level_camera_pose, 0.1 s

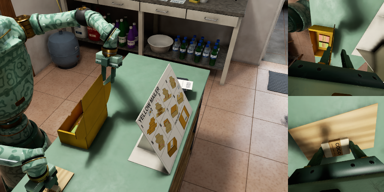R -360 925 508, 0 100 0, 39 0 92, 79. L -158 711 952, -9 97 -23, 93 0 -37, 33. Base. Camera 950, 1 65 76, 100 -1 0
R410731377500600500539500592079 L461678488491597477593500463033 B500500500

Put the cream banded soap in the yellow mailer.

R410728377500600500539500592066
